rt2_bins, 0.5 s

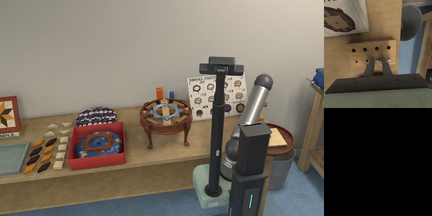R 525 -343 44, 0 0 -100, -2 -100 0, 21. Base. Camera -1092 526 1224, 84 -11 -53, -16 -99 -5

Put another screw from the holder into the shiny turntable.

0 128 128 131 128 128 128 255 128 128 128
